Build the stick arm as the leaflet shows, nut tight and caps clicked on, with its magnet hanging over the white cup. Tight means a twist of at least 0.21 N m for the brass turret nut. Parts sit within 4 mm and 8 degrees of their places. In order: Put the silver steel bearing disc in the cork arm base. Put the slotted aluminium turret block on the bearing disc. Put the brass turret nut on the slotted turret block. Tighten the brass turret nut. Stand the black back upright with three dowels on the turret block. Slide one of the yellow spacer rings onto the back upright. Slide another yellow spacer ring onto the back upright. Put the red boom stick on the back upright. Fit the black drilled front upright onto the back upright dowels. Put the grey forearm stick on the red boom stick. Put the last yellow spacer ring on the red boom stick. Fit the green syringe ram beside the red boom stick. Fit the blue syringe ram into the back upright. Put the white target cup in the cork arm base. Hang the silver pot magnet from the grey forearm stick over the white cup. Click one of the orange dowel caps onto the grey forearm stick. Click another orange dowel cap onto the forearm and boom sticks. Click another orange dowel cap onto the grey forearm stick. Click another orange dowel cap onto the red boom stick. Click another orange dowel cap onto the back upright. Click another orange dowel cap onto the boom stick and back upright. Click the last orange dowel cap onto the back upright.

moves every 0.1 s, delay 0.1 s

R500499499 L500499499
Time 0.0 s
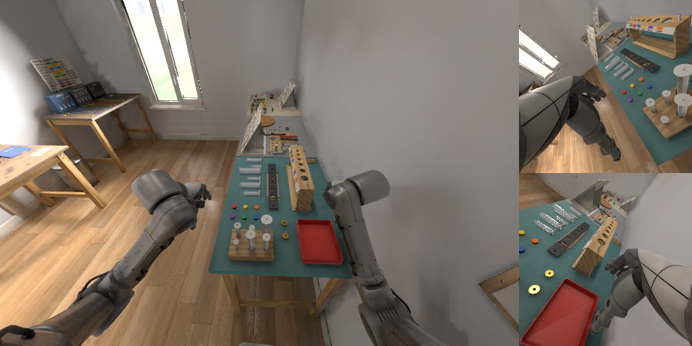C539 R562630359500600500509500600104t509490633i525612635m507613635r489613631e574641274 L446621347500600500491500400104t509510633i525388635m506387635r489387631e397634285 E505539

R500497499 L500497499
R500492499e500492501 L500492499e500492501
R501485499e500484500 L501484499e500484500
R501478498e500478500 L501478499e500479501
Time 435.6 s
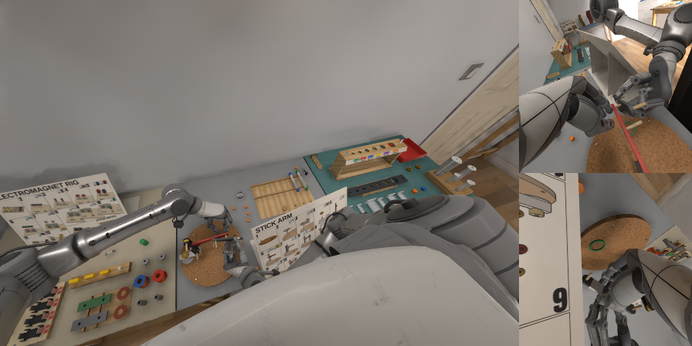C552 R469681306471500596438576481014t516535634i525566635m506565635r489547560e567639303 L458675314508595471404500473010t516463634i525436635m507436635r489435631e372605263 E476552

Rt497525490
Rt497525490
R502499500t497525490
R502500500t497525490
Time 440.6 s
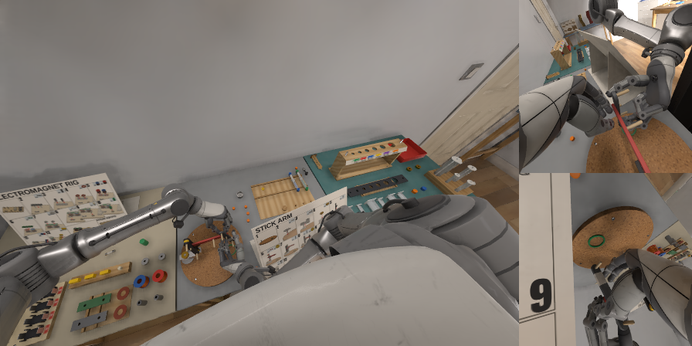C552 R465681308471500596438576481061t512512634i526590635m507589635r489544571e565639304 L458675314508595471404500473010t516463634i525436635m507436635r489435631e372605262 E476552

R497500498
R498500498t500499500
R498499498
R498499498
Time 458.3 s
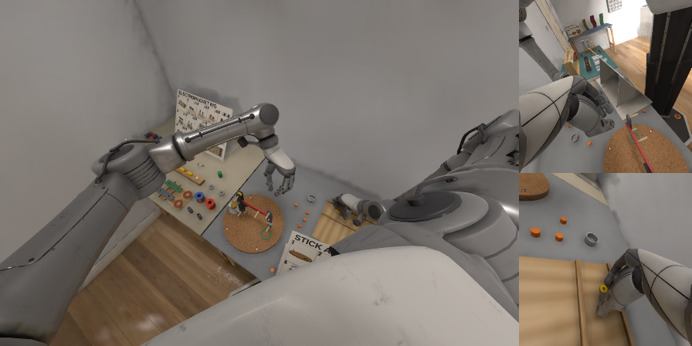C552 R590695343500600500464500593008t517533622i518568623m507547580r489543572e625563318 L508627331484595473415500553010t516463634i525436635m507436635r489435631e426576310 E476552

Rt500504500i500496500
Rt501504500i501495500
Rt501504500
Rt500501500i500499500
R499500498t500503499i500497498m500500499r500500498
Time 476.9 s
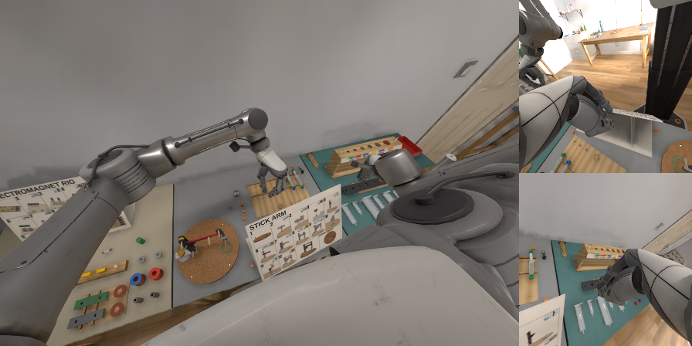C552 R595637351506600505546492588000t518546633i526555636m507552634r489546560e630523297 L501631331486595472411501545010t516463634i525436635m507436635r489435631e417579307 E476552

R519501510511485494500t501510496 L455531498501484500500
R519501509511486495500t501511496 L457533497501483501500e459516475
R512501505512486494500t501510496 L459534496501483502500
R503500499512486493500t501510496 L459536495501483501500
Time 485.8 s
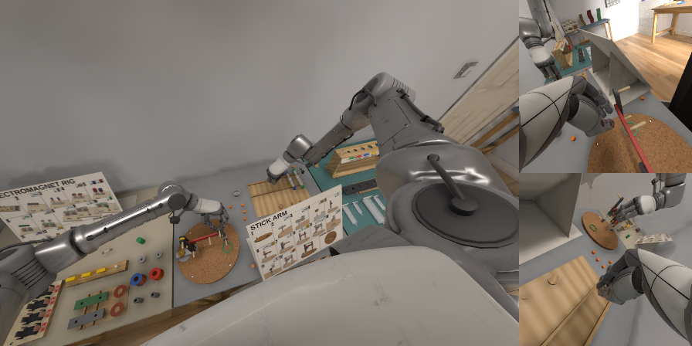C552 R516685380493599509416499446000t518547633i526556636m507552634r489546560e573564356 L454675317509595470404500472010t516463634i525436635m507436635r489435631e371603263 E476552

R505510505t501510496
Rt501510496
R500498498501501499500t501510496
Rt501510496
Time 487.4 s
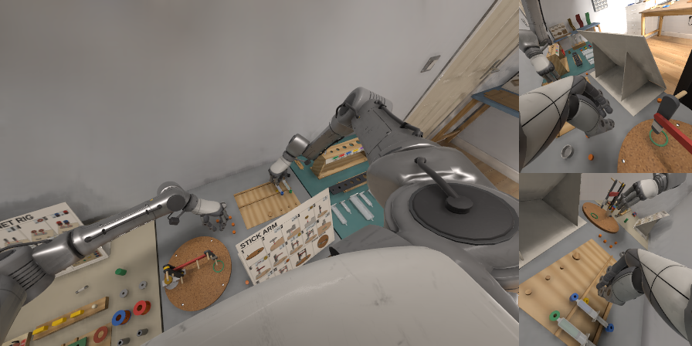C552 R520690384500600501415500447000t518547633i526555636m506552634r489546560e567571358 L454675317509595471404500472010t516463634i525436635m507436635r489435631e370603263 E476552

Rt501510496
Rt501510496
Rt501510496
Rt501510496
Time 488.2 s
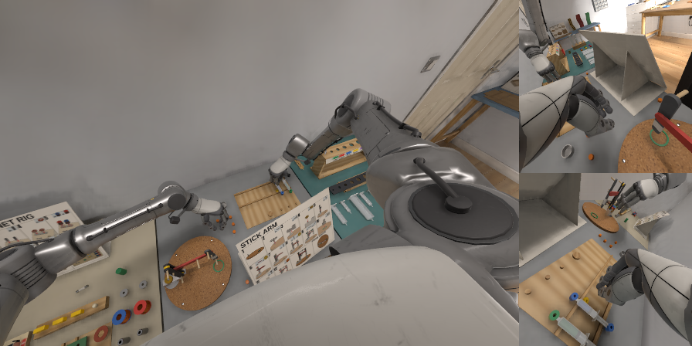C552 R520691384500600500415500447000t518547633i526556636m507552634r489546560e566571357 L454675318509595470404500472010t516463634i525436635m507436635r489435631e371603263 E476552

Rt510548475i504586476m504592491r496537567
Rt508538476i500570470m498595473r492598549
Rt505523482i497537476m495559470r493606512
Ri497511490
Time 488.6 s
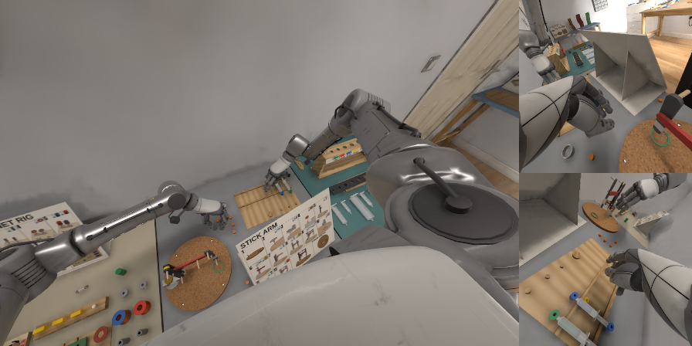C552 R520691384500600500415500447030t528593612i531640620m510640631r485580629e566571356 L454675317509595470404500472010t516463634i525436635m507436635r489435631e371603263 E476552

Rt501503497i497498502m498505496r500518490
Rt499494501i492475519m499477516r500495504
Rt496478500i489440528m499425520r502452518
Rt494458491i492417521m501393485r505408494
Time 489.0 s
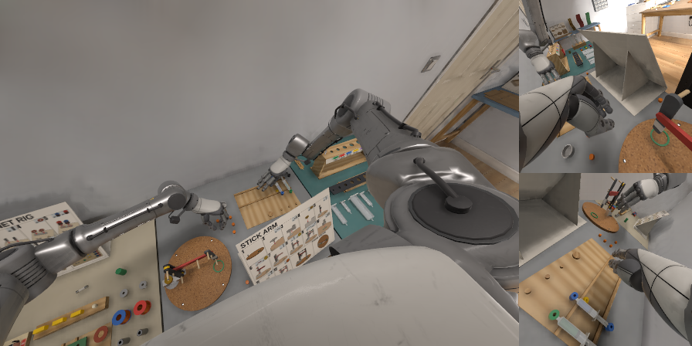C552 R520691384500600500415500447032t530603603i526644616m505658618r482646615e566571356 L454675317509595470404500472010t516463634i525436635m507436635r489435631e371603263 E476552

Rt494453485i498427506m502413453r507409456
Ri501458498m503459452r506445446
Ri501483497
Rt500495494m500498492
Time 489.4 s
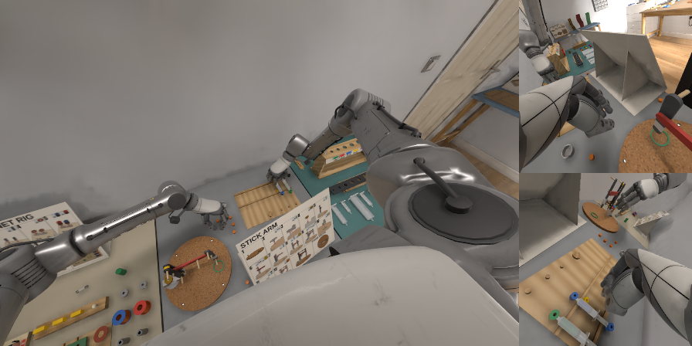C552 R520691384500600500415500447000t523554593i518560637m506548590r489544586e566571356 L454675317509595470404500472010t516463634i525436635m507436635r489435631e371603263 E476552

Rt500496498i500495499m500500495r500500494
R499504498t500497498i500495499r500501495
R499514497i500495499e497521495
R499520497e497529493
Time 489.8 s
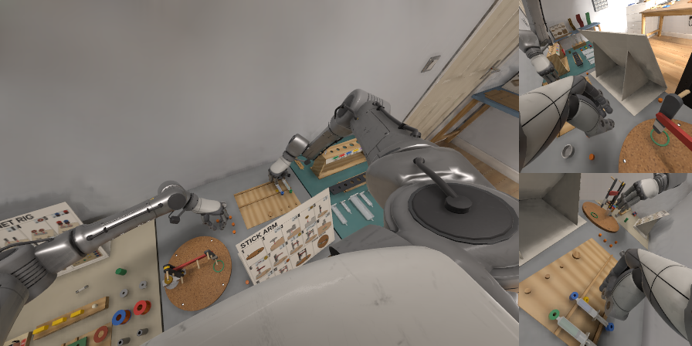C552 R520692384500600500415500447000t523548587i518554635m506547581r489543573e566572356 L454675317509595470404500472010t516463634i525436635m507436635r489435631e371603263 E476552

R500521498e497530491
R499515499e496524493
R500506498
hold
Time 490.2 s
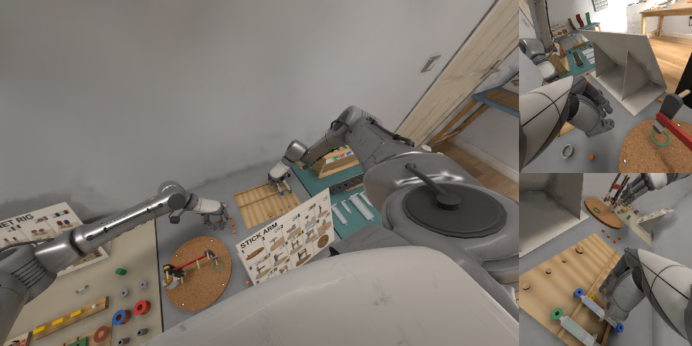C552 R520701383500600500415500447000t523548586i519552635m506547581r489543571e566583353 L454675317509595470404500472010t516463634i525436635m507436635r489435631e371603263 E476552

hold
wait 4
R499498499
hold
hold
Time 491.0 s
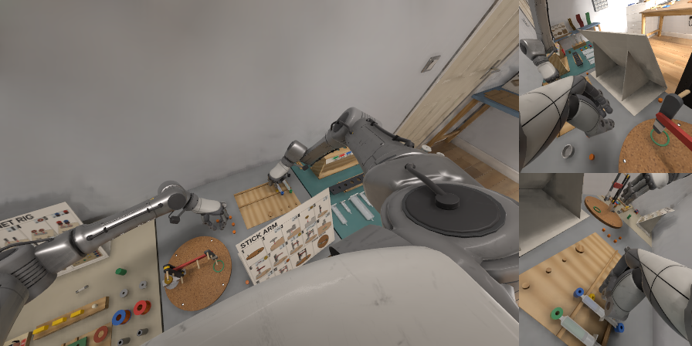C552 R519701384500600500415500447000t523548586i519552635m506547581r489543571e566583353 L454675317509595470404500472010t516463634i525436635m507436635r489435631e371603263 E476552

hold
R499505499
R500512499e495522492
R500515499e494526491
R501514500
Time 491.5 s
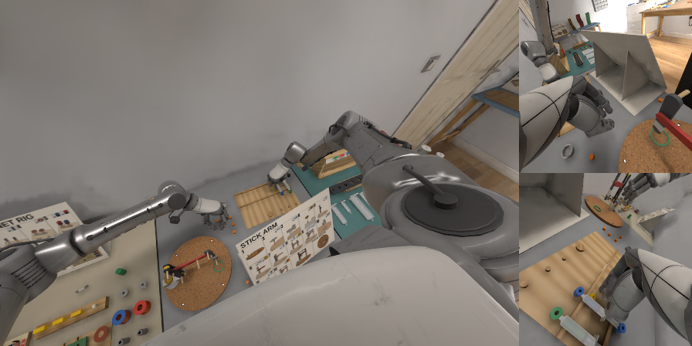C552 R520704384500600500415500447000t523548586i519552635m506547581r489543571e565589351 L454675317509595470404500472010t516463634i525436635m507436635r489435631e371603263 E476552

R500510499
R500506499
R499505498e495514494
R500504499e497514494
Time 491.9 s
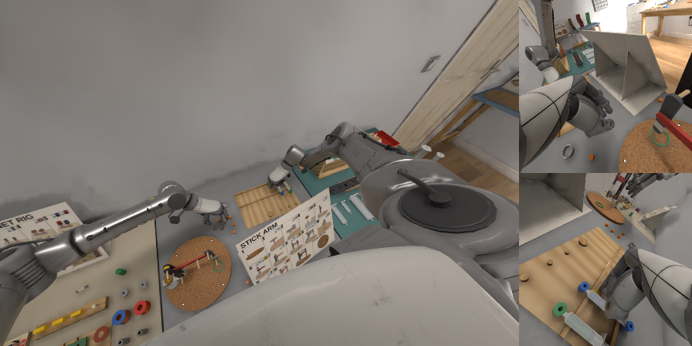C552 R520709384500600500415500447000t523548586i519552635m506547581r489543571e563593349 L454675317509595470404500472010t516463634i525436635m507436635r489435631e371603263 E476552

Re497509496
hold
Ri500499500
hold
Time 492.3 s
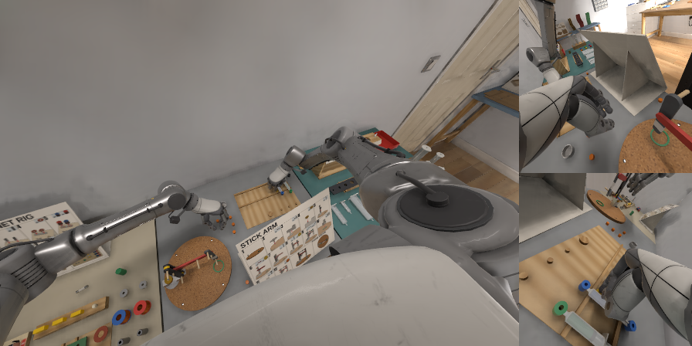C552 R520710384500600500415500447000t523548586i519552634m506547581r489543571e563596348 L454675318509595470404500472010t516463634i525436635m507436635r489435631e371603263 E476552

Ri500501500
Ri500501500
hold
R500499498
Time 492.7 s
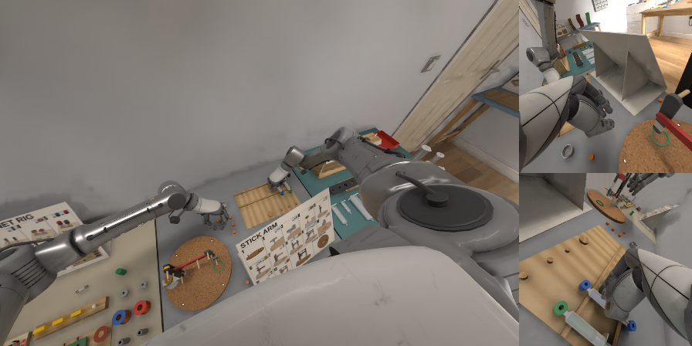C552 R520710384500600500415500447000t522547587i519549634m506547581r489543571e563596348 L454675317509595470404500472010t516463634i525436635m507436635r489435631e371603263 E476552

hold
R499499498i500502501
hold
Ri499502501
Ri499503501
Ri499503501
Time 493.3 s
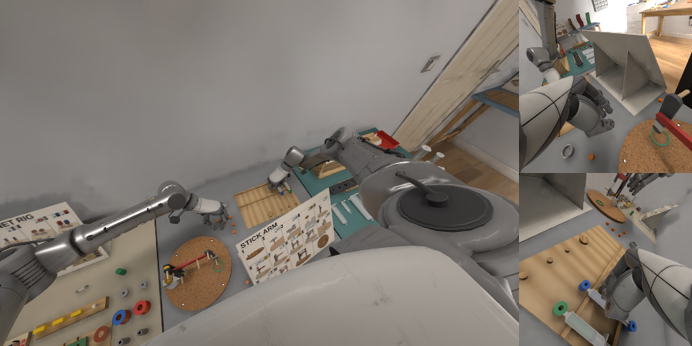C552 R519710384500600500415500447000t523548587i519550634m506547581r489543571e563596348 L454675317509595470404500472010t516463634i525436635m507436635r489435631e371603263 E476552

Ri499503501
Ri499503501
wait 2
R497499498
R494499497
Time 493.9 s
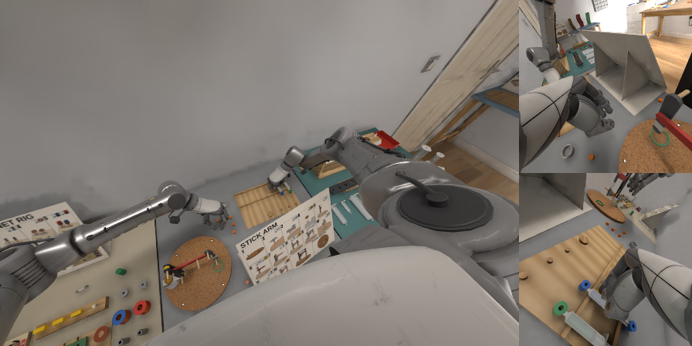C552 R519710384500600500415500447000t523548587i519552634m506547581r489543571e563596348 L454675318509595470404500472010t516463634i525436635m507436635r489435631e371603263 E476552

R493500497
R493500497
hold
R498499498
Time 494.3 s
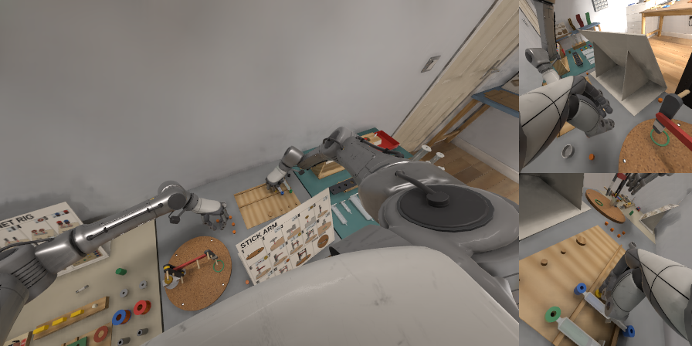C552 R517710384500600500415500447000t523548587i519551634m506547581r489543571e562596348 L454675318509595470404500472010t516463634i525436635m507436635r489435631e371603263 E476552

Ri499503501
hold
hold
R493499497
R486499496
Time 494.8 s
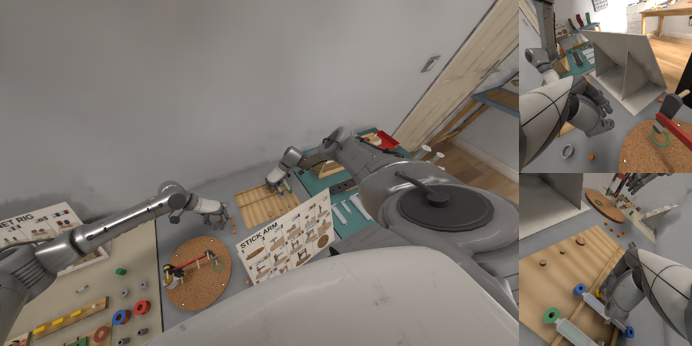C552 R516710384500600500415500447000t523548587i518552635m506547581r489543571e561596349 L454675318509595470404500472010t516463634i525436635m507436635r489435631e371603263 E476552

R483499496
R483499496
R483499495
R483499495
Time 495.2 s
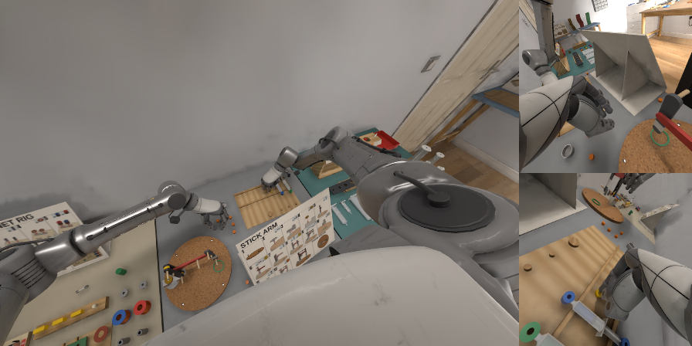C552 R509710383500600500415500447000t523548587i518552635m506547581r489543571e558596349 L454675318509595470404500472010t516463634i525436635m507436635r489435631e371603263 E476552

R483499496
R483499496
R483499496
R483499496
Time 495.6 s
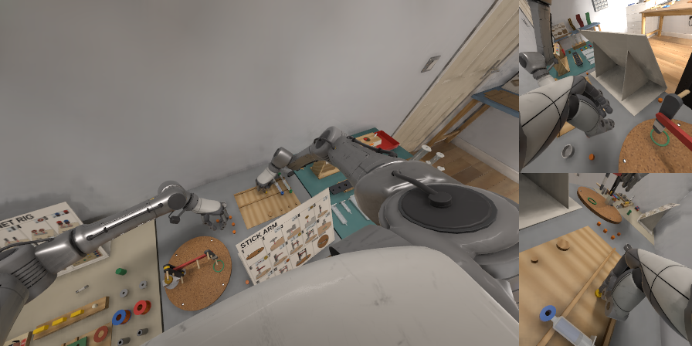C552 R503710382500600500415500447000t523548587i518552635m506547581r489543571e554597349 L454675317509595470404500472010t516463634i525436635m507436635r489435631e371603263 E476552

R484499496
R485499495i500501500
R491499497
R497498498
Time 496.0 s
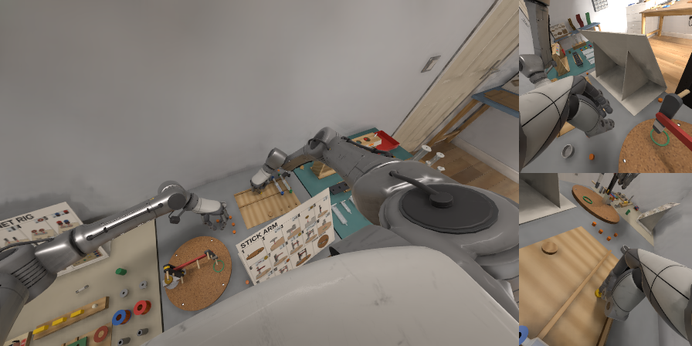C552 R496710380500600500415500447000t523548587i519552635m506547581r489543571e551597349 L454675317509595470404500472010t516463634i525436635m507436635r489435631e371603263 E476552

R500489498i499504501
R500480498i499505502
R500475500i500499500
R501477499i500501500
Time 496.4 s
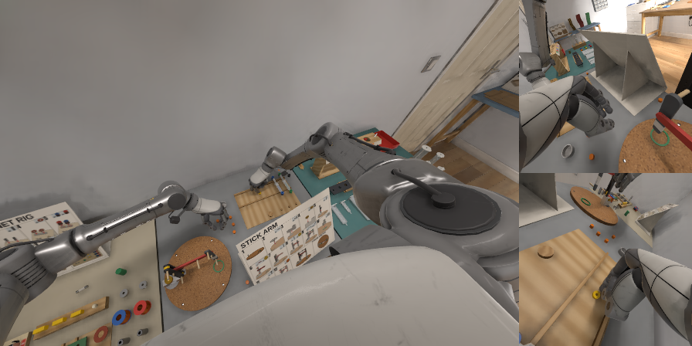C552 R495705380500600500415500447000t523548587i518556636m506547581r489543571e553590352 L454675317509595470404500472010t516463634i525436635m507436635r489435631e371603263 E476552

R501485498i501495499
hold
R500499499i501496499
Ri500499500
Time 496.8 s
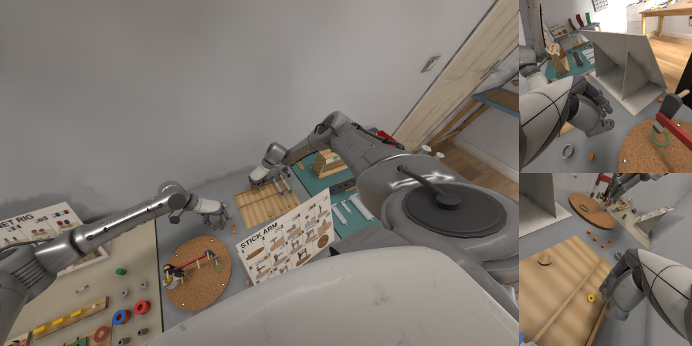C552 R495700380500600500415500447000t523548587i519553635m506547581r489543571e555587354 L454675317509595470404500472010t516463634i525436635m507436635r489435631e371603263 E476552

hold
hold
hold
R500498498e497501502 Le500502502
Re499501504 L500498499e498505502
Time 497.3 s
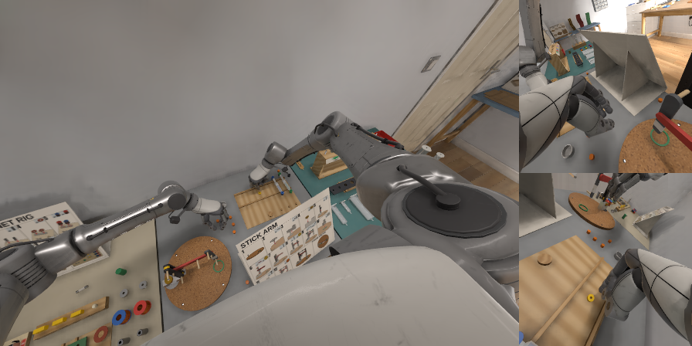C552 R495700380500600500415500447000t523548587i519552635m506547581r489543571e555586354 L454675317509595470404500472010t516463634i525436635m507436635r489435631e371603263 E476552

Re502502504 Le496508503
Re503503505 Le496509503
Re503504504 Le496509503
Re502504504 Le496509503
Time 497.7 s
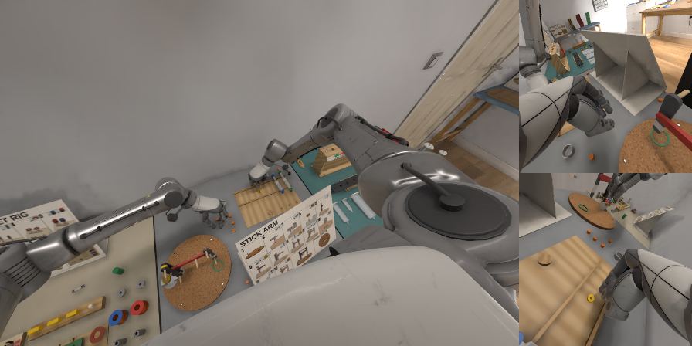C552 R495695380500600500415500447000t523548587i519552635m506547581r489543571e557581356 L454670317509595470404500472010t516463634i525436635m507436635r489435631e369601263 E476552

Re501505503 L500500498e497509503
R500499499e500505502 Le498508503
R500500499e499505501 L500500499e499505503
hold
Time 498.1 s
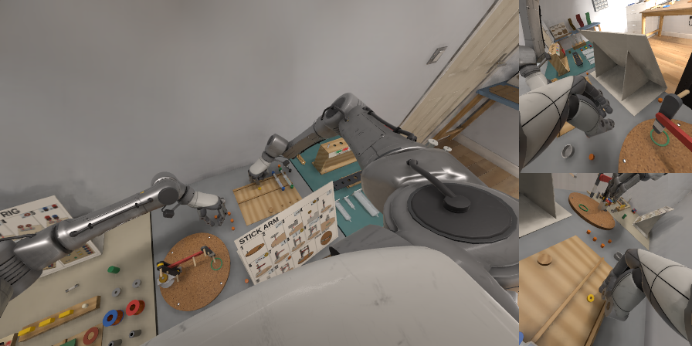C552 R495688380500600500415500447000t523548587i519552635m506547581r489543571e559575357 L454663317509595470404500472010t516463634i525436635m507436635r489435631e367597264 E476552

hold
hold
R500499498
hold
hold
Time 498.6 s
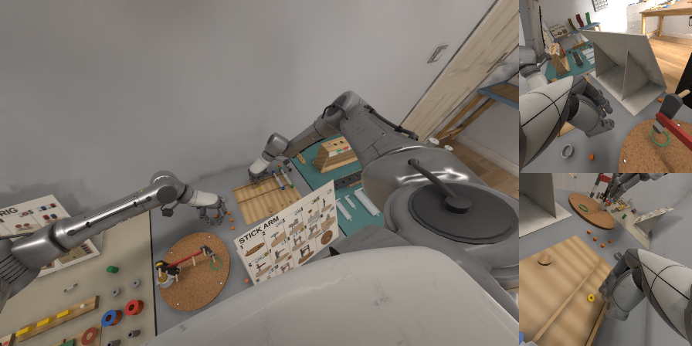C552 R495687380500600500415500447000t523548587i519552635m506547581r489543571e559574357 L454662317509595470404500472010t516463634i525436635m507436635r489435631e367597264 E476552

Rt500500506i499506502
Rt497496524i497524504
Rt492476543i497539504
Rt488451541i498548500
Rt489448523
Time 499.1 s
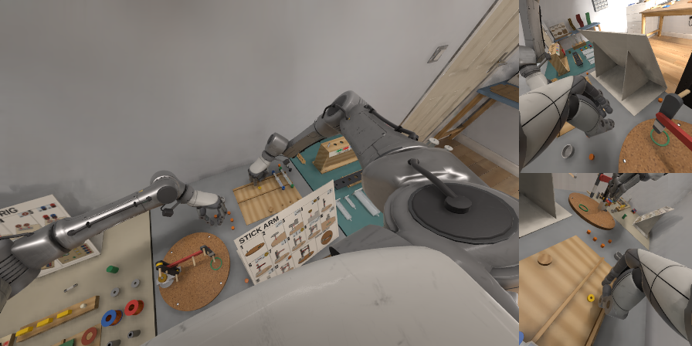C552 R495687380500600500415500447010t518537621i516579639m506547581r489543571e559574357 L454662317509595470404500472010t516463634i525436635m507436635r489435631e367597264 E476552

Rt494464504i501518497
Ri501512497
Rt499495498
Rt500501500i500506498
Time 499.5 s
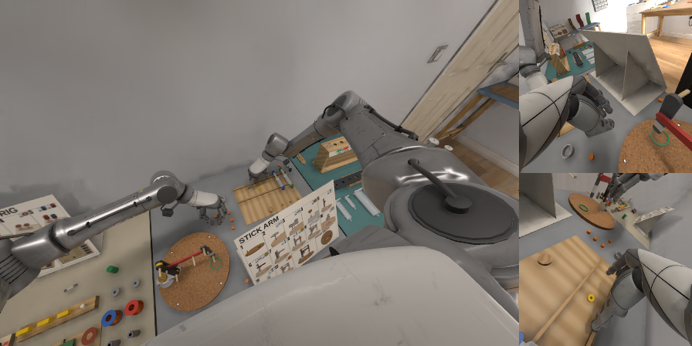C552 R495687380500600500415500447069t509492634i517607636m506547581r489543571e559574357 L454662317509595470404500472010t516463634i525436635m507436635r489435631e367597264 E476552

R501499499500494500500t501505500i500497500
R501500499500486500500t501508501i499492501
R501501500500482500500t502510500i500490500
R501501500500481499500t502510500i500490500
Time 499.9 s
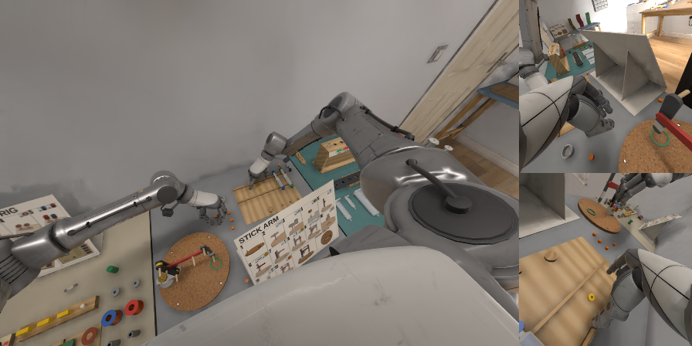C552 R495687380500600500425500434059t510499634i516602636m506547581r489543571e555576357 L454662317509595470404500472010t516463634i525436635m507436635r489435631e367597264 E476552

R502501500500481499500t502511497i500490497e480515497
R502502499500481499500t502510494i500490494
R502509499500486500500t503510491i500490491
R500517499500492500500t502510491i500490491
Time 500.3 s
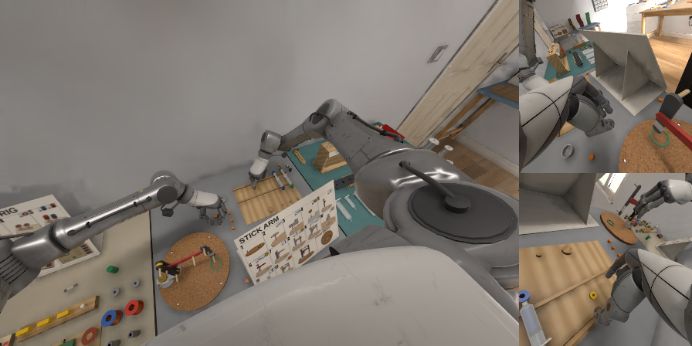C552 R496689381500600500444500417038t513513628i517588630m506547581r489543571e548581356 L454662317509595470404500472010t516463634i525436635m507436635r489435631e367597264 E476552

R501515498t502510494i500490494
R500506498t502509497i501490497
Rt501507499i501490499
Ri501495500
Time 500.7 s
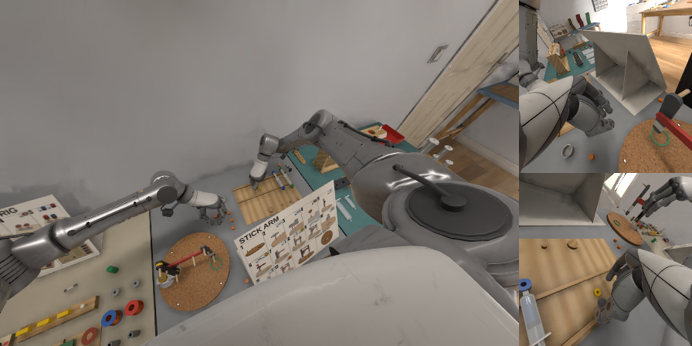C552 R496694381500600500447500416023t515523622i517577624m506547581r489543571e545586354 L454662317509595470404500472010t516463634i525436635m507436635r489435631e367597264 E476552

Rt500503500i500495500
Rt500503500i500496500
Rt500503500
Rt501505500
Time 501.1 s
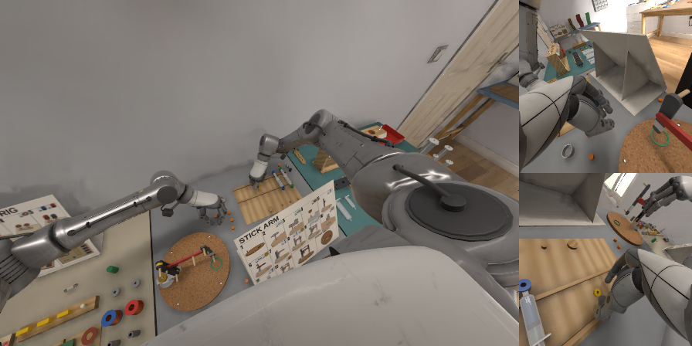C552 R496694381500600500446500416015t516528622i518571624m506547580r489543571e545586355 L454662317509595470404500472010t516463634i525436635m507436635r489435631e367597264 E476552

Rt500501500i500499500
Rt500503499i501496499m500500499r500500499
R501504499t500502500i500498500m500501500r501500500
R501511499500499500500i500498499
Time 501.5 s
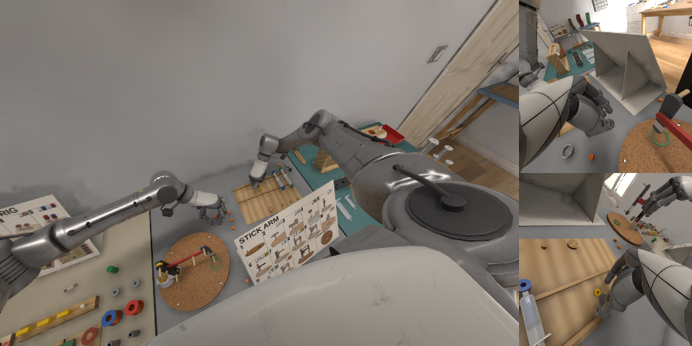C552 R496694381500600500446500416011t516530622i518569623m506547580r489543571e545586355 L454662317509595470404500472010t516463634i525436635m507436635r489435631e367597264 E476552

R500513498t500500501i500501500m500500501
R499510498t500501500e493521490
R500507498r499500500e495518491
R501507498
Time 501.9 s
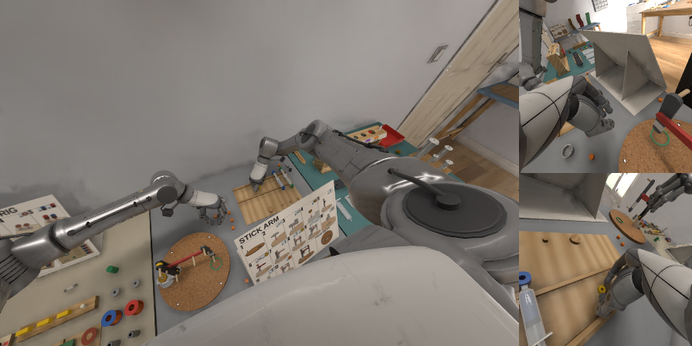C552 R496699381500600499447500415010t517532622i518570623m506547580r490543571e543594351 L454662317509595470404500472010t516463634i525436635m507436635r489435631e367597264 E476552

hold
hold
hold
Ri499499501
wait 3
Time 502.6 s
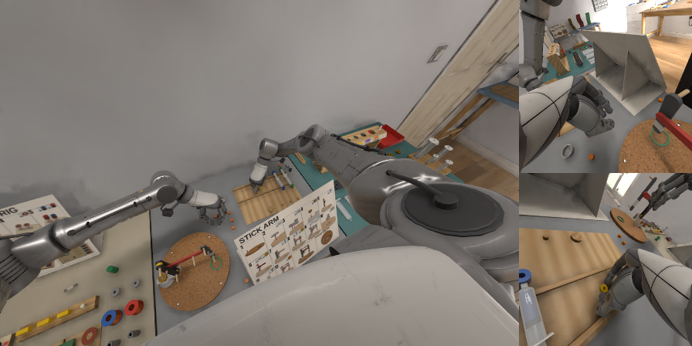C552 R496700381500600500447500415009t517532622i518569624m506546580r489543571e542595350 L454662318509595470404500472010t516463634i525436635m507436635r489435631e367597264 E476552

R501500498 L500499499
hold
Rt500503500i500497500
Rt501505500i501495500
hold
Rt501505500i501495500
Rt500501500i499500500
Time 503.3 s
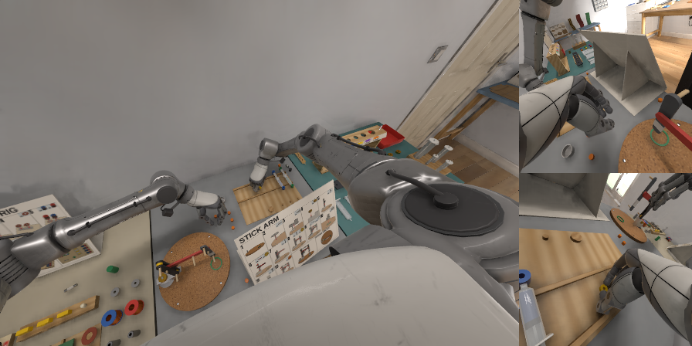C552 R496700381500600500447500415003t517536622i519565624m506546580r489543571e542595350 L454662318509595470404500472010t516463634i525436635m507436635r489435631e367597264 E476552

Rt500503499i500497499m500501499r500500499
Rt500504498i500495498m500500497r500500497
R501500499i501495498m500500496
Rt500504499r500500497
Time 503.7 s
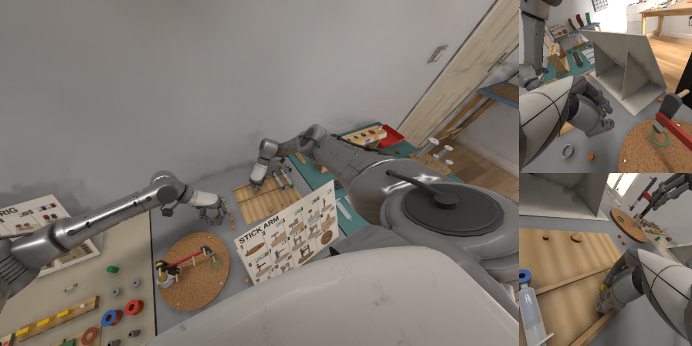C552 R496700381500600500447500415002t518537622i519564623m507547578r489543569e542595350 L454662318509595470404500472010t516463634i525436635m507436635r489435631e367597264 E476552

Rt500504499m500500497r500500497
Rt500504499m500500497r500500497
Rt500504499m500500497r500501497
hold
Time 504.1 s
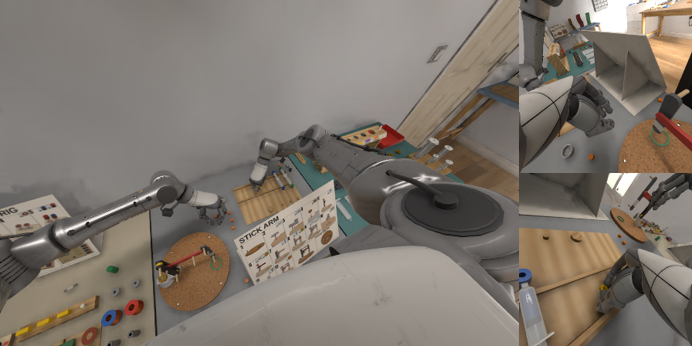C552 R496701381500600500447500415002t518538622i519564623m507547574r489543566e542595350 L454662317509595470404500472010t516463634i525436635m507436635r489435631e367597264 E476552

R501497498t500504499m500501497r500501498
R501492498t500504499r500501498
R501489497500498500500t500504499r500501498
R502488495500491500500t500503499i500497499
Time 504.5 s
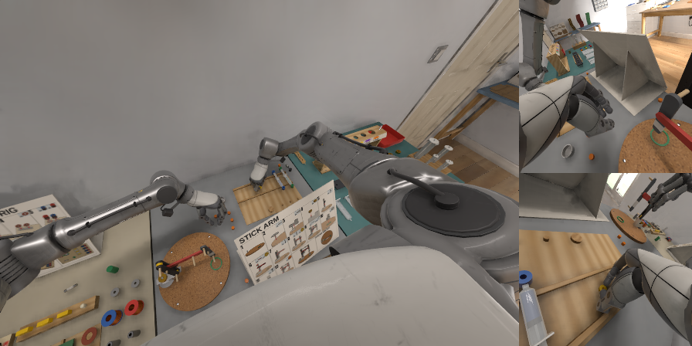C552 R497699381500600500447500415001t518538622i519563623m507548571r489545563e543594351 L454662317509595470404500472010t516463634i525436635m507436635r489435631e367597264 E476552

R503490492500482500500t500503499
R504494489500473500500t500503499
R505498486500467500500t500503499
R506499485500463499500t500503499r500500501e477504496
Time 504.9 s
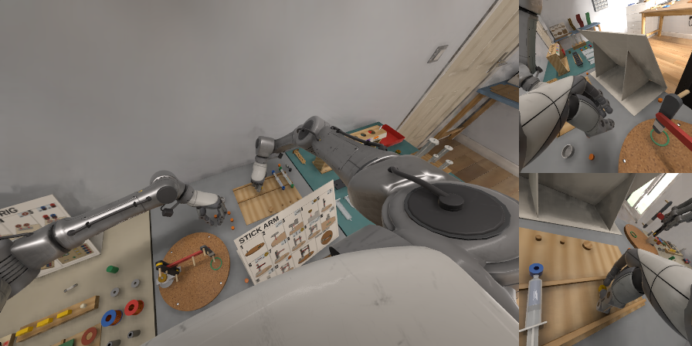C552 R498696378499600500476500403001t518538622i519563623m507548571r489545562e541590353 L454662317509595470404500472010t516463634i525436635m507436635r489435631e367597264 E476552

R506498486500463499500t500503499e481504496
R505498487500468499500t500503499
R504499489499476499500t500503499
R502502494499487499500
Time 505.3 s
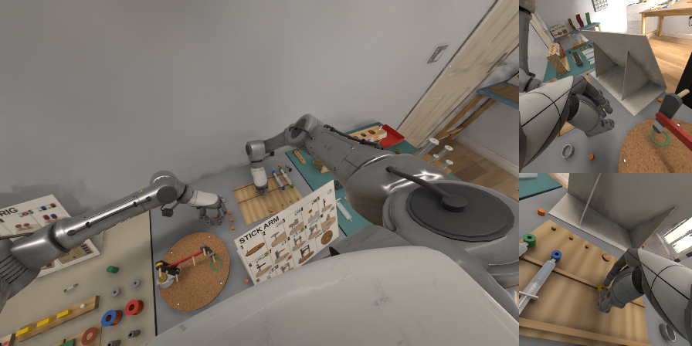C552 R500696373499600501525501403001t518538622i519563623m507548571r489545563e535588353 L454662317509595470404500472010t516463634i525436635m507436635r489435631e367597264 E476552

R501504498t499502500i500498500m500500501
R501503498r500500501
R500502498m500500502
Rt500503499
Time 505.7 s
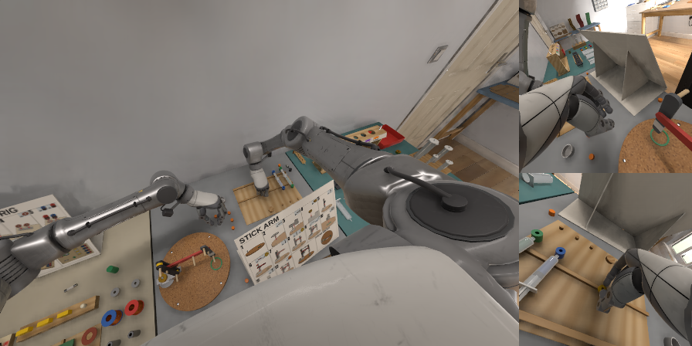C552 R501698372500600500531500405001t518538622i519563623m507548571r489545564e532589352 L454662317509595470404500472010t516463634i525436635m507436635r489435631e367597264 E476552

Rt500503499r500499501
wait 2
Rt500504499
Rt500504498i501497499
Rt500504498r500501499
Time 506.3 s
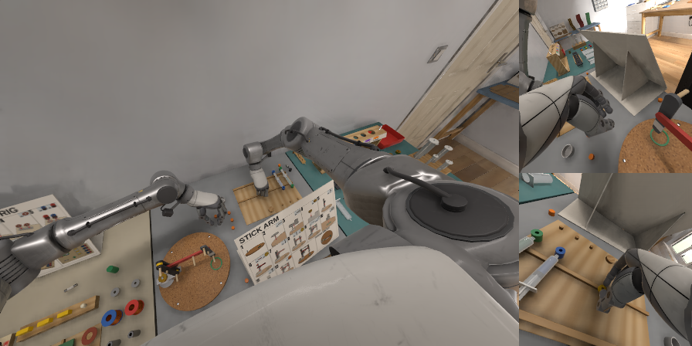C552 R500698372500600500531500405001t518538622i519563623m507548573r489544565e532590352 L454662318509595470404500472010t516463634i525436635m507436635r489435631e367597264 E476552

Rt500504498m500500499
R501500498t500504499
hold
R501499498
